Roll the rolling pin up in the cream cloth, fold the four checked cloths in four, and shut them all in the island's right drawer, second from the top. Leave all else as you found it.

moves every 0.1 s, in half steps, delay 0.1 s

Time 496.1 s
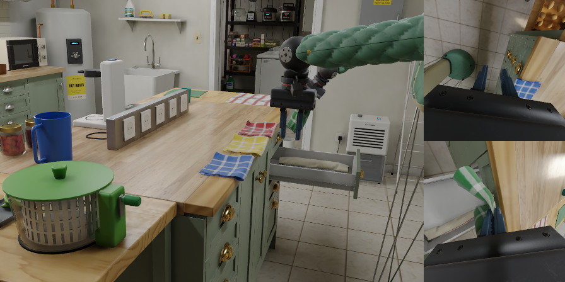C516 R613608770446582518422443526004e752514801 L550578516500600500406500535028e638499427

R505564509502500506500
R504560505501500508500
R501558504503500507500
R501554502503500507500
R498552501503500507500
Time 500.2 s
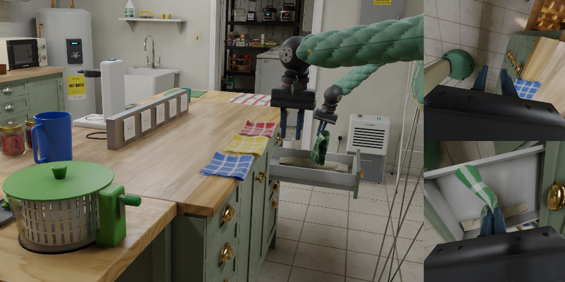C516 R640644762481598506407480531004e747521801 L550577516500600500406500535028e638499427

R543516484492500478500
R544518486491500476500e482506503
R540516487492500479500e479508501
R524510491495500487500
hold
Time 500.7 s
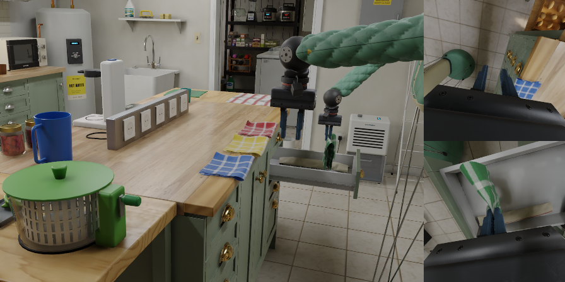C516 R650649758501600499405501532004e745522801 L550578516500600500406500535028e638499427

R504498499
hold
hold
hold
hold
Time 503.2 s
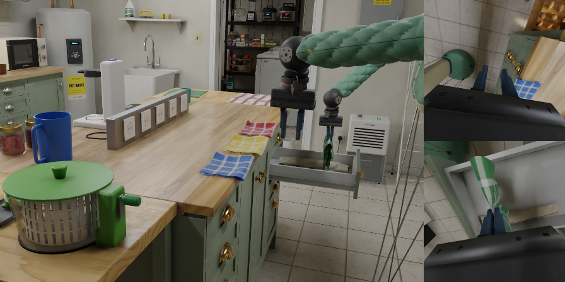C516 R651649758503600498405504532004e744522801 L550577516500600500406500535028e638499427

hold
hold
hold
hold
hold
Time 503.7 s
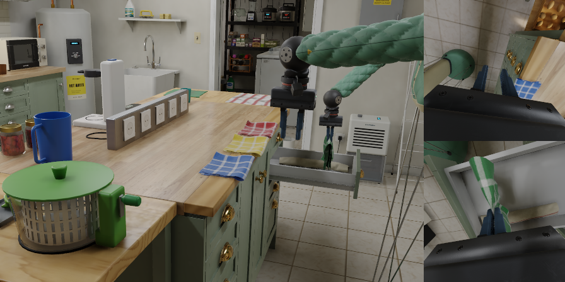C516 R651649758503600498405504532004e744522801 L550577516500600500406500535028e638499427

hold
hold
hold
hold
R501516502
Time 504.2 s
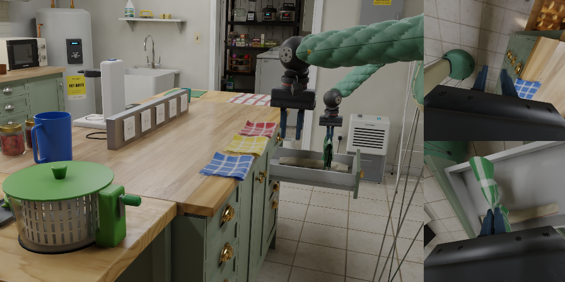C516 R651649758503600498405504532004e744522801 L550577516500600500406500535028e638499427

R501532502
R497540503
R495536504
R493532505
R491530505
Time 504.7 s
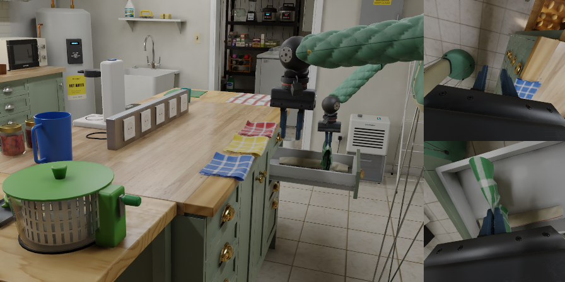C516 R650659758503600498405504532004e740527801 L550578516500600500406500535028e638499427

R485526506
R481526507501500497500
R476522509
R470520511499500498500
R467518510
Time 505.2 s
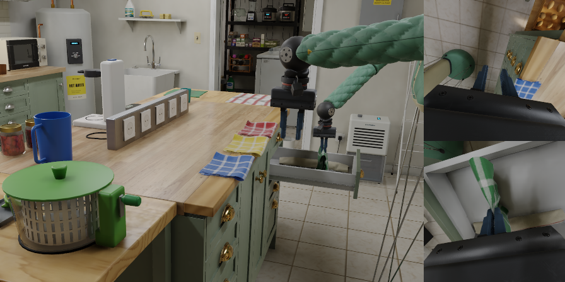C516 R645665760505600499405505532004e735532800 L550577516500600500406500535028e638499427

R468518512499500498500
R470518511e460520496
R472516510e463514497
R474514510
R474514510
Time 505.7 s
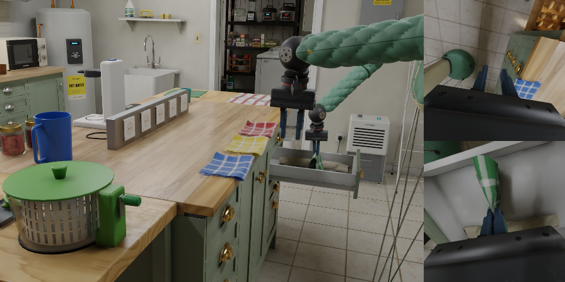C516 R637670763506600498405506532004e727536800 L550578516500600500406500535028e638499427

R474512510499500498500
R476514509
R476514509
R476516509
R476516509499500498500
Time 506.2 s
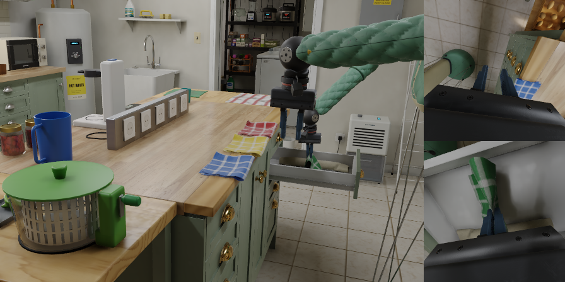C516 R629675766506600498405507532004e719541798 L550578516500600500406500535028e638499427

R478518510
R479518508
R479520508
R479520508499500498500
R479520508
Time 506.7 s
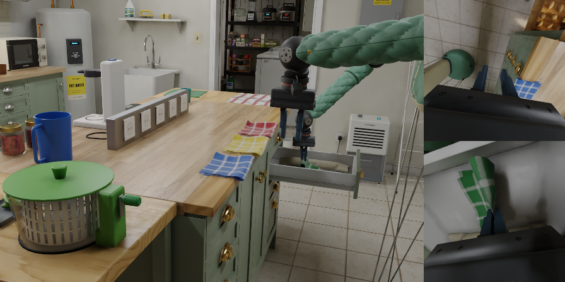C516 R623680768508600497406508532004e714544797 L550578516500600500406500535028e638499427

R481518507
R483518506
R485518506
R486516507
R487516505
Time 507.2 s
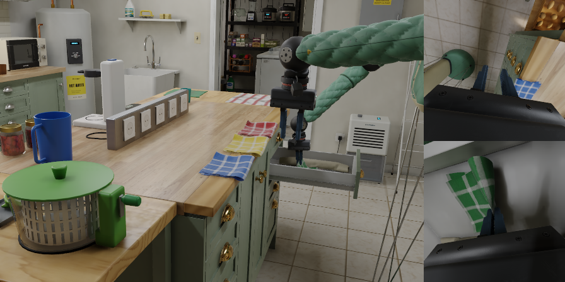C516 R618686770508600497406509532004e708549794 L550578516500600500406500535028e638499427

R487516505
R487516505e471512490
R488514507
R489514504
R495514504
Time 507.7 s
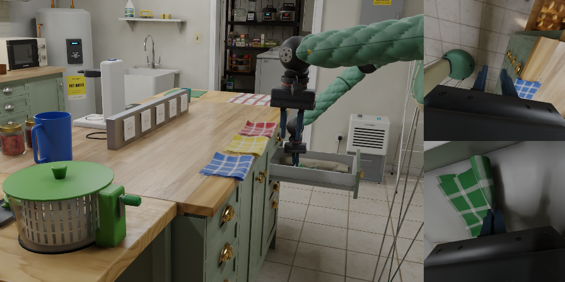C516 R614691771508600497406509532004e702552792 L550578516500600500406500535028e638499427

R497508503
hold
hold
hold
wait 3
R503500501
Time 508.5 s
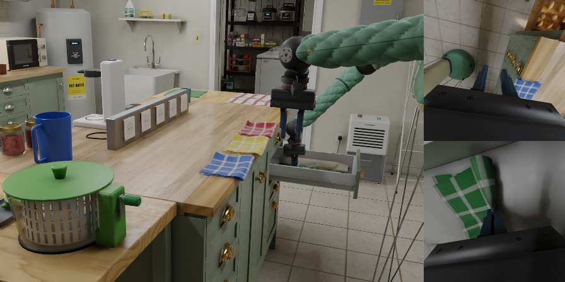C516 R613692771508600497406509532004e702553792 L550578516500600500406500535028e638499427

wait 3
R501500502500500500510
R501500502500500500514
R500498500
R500498500501500502508
hold
R501498502501500502500
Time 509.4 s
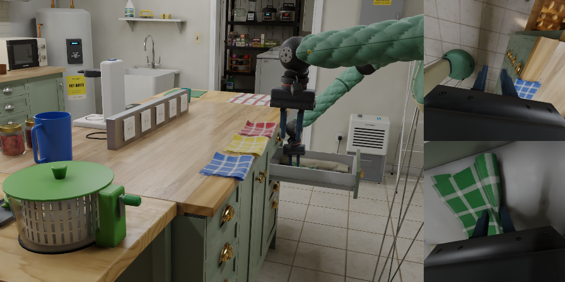C516 R613692771508600497406508532025e702553791 L550578516500600500406500535028e638499427

R499494503502500506500
R498490501503500507504
R498484501502500510500
R496480501502500510500
R500478504503500509500
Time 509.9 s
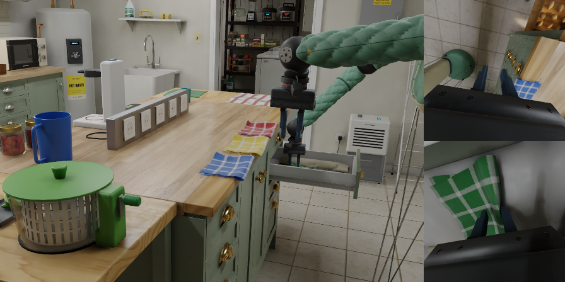C516 R612691771503600499405503532029e704552792 L550578516500600500406500535028e638499427

R498476501503500509500
R501472502503500509500
R500468500503500509503
R501462497502500512500
R502458495503500514504
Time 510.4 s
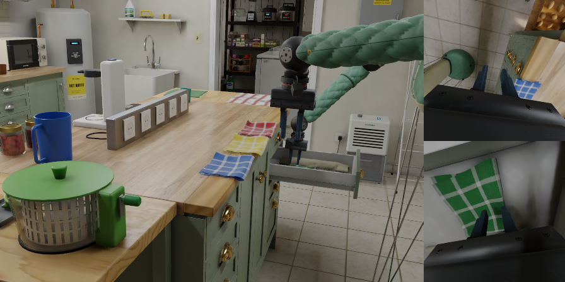C516 R612684772495600502405494532029e709548795 L550578516500600500406500535028e638499427

R506452493506500515500
R506448487506500515500
R506444483504500516500
R506444483504500516500
R504464488e511482507
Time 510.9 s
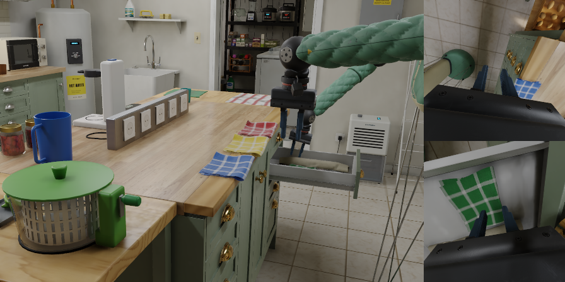C516 R612671769481598506407480531033e719542798 L550578516500600500406500535028e638499427

R503486497
hold
hold
R499472475504500511505
R496444450509500524509
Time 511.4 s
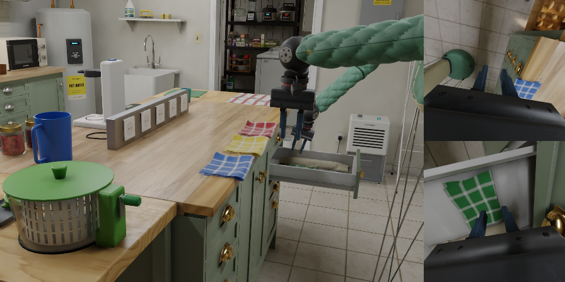C516 R612667768478597507408476531033e721539799 L550578516500600500406500535028e638499427

R494430438509500531500
R490434440509500531511
R485440437509500529500
R485444437510500528504
R480444435511500530500
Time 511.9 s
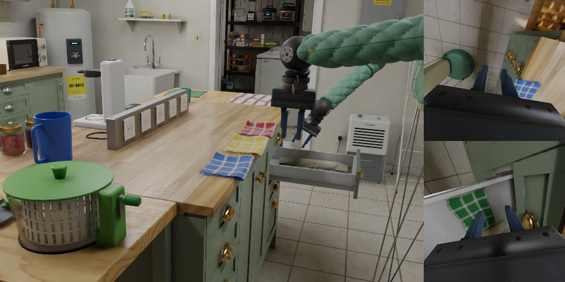C516 R610652753455588515417453528046e729539799 L551577515500600500406500535028e638499427

R479448433509500531500
R478450429510500533500
R477452427510500533505e478540487
R473454422510500533500
R471456423512500532500
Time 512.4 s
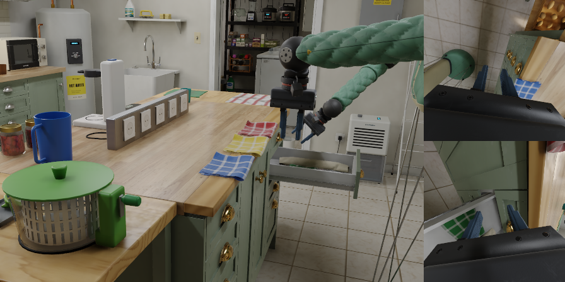C516 R604638734433571523433429523055e728546796 L550578516500600500406500535028e638499427

R471460421512500532500
R471462421510500533505
R471464421510500533500e455568465
R473470427509500531500e454564464
R467474435509500529500e452562462
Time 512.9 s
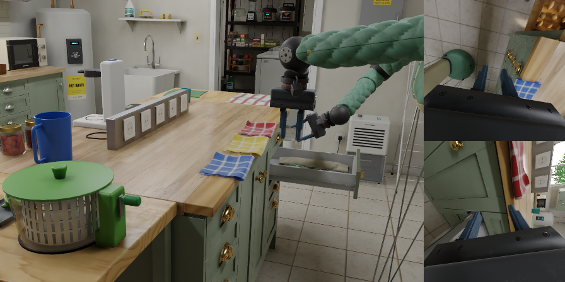C516 R596628714416546529456411515060e719563789 L550578516500600500406500535028e638499427

R462480444509500524500e451558461
R451482450509500524500e447554460
R448484458508500522500
R467490474
R490496491500500506500
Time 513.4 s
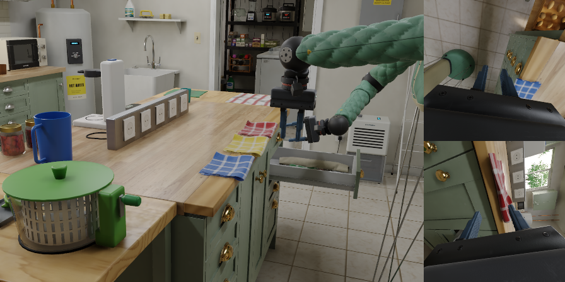C516 R584623699408524531478403507060e707577779 L550578516500600500406500535028e638499427

hold
hold
hold
hold
R485496506500500500497
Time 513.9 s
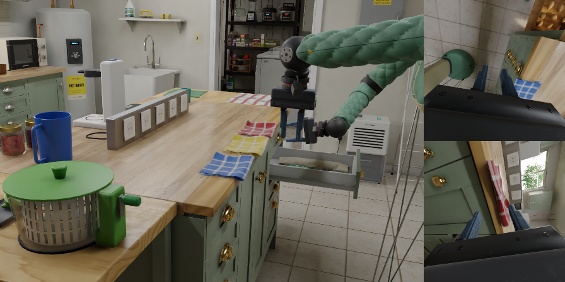C516 R583623697407521531480402507060e706578778 L551577516500600500406500535028e638499427

R470494511
R464492513
R466492513500500500497
R468492512e472494500
R467494514
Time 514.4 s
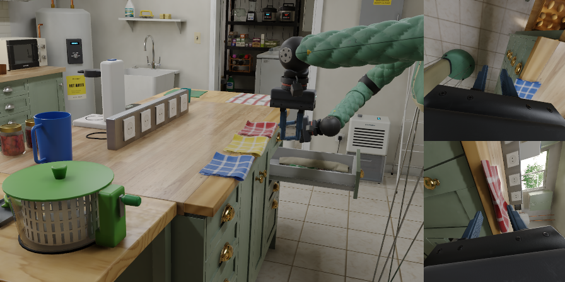C516 R574622700407521532480402507054e701578778 L550578516500600500406500535028e638499427

R467492514
R470494511500498500487
R481496507
R497498503500500500489
R506498500
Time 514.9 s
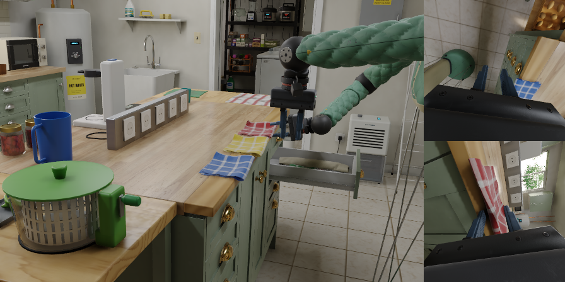C516 R567621702407521531480402507041e698577778 L550578516500600500406500535028e638499427

R506500500500500500491
R504502500
R504504500500500500492
R504506500
R504508500500500500494
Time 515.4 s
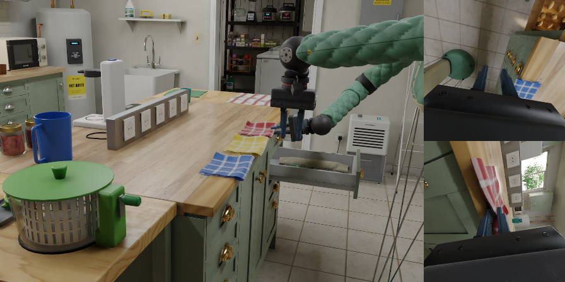C516 R568622702407521531480402507013e699577777 L550578516500600500406500535028e638499427

R504508500
R504506500
R504502500
hold
R503498501500500500490
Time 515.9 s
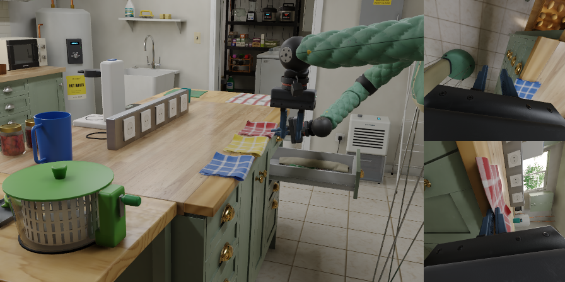C516 R568624702407521531480402507006e699578777 L550578516500600500406500535028e638499427

hold
hold
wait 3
R503488501496500489500
R504478500492500478500e481474513
R504470500490500472500e477464517
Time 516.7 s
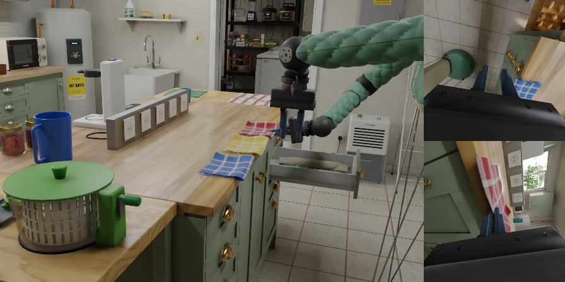C516 R568623702408523531478403507004e699578777 L550578516500600500406500535028e638499427

R504470500491500471500
R504470500492500473500
R504468499490500472500
R504468500490500472500
R504468500490500474500
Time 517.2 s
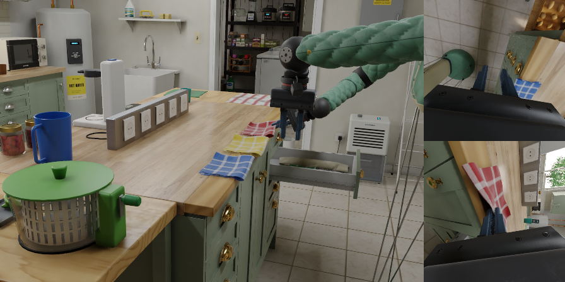C516 R569616702417548528454412516004e694569782 L550578516500600500406500535028e638499427

R504468500492500473500
R506466500491500471500
R506468500490500472500e465464509
R506466500490500472500
R506466500490500472500
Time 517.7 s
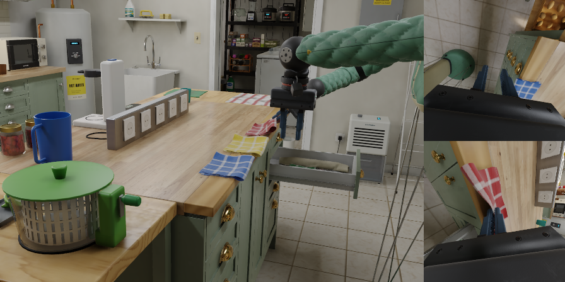C516 R570607702433571522433430523004e687558786 L550578516500600500406500535028e638499427

R508464499491500471500
R509462501491500471500
R511462500489500470500
R513458500487500466500
R516458498489500466500
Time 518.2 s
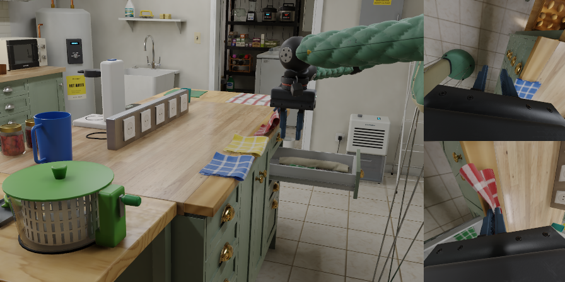C516 R571599701452586516418449527004e682552787 L550578516500600500406500535028e638499427

R519462499489500466500
R522468502487500466500
R536474510487500466500
R552480519490500467500
R573484530490500467500
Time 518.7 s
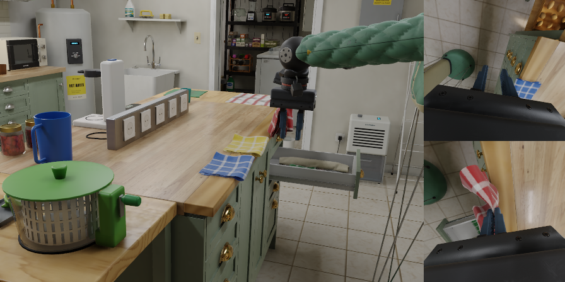C516 R576591701480598506407479531004e677546787 L550578516500600500406500535028e638499427

R583488535489500470500
R558492525493502481500
hold
hold
hold
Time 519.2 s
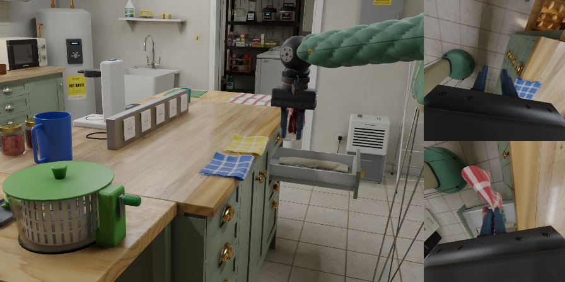C516 R591588707500600500405500532004e684542791 L551577516500600500406500535028e638499427

hold
hold
hold
hold
hold
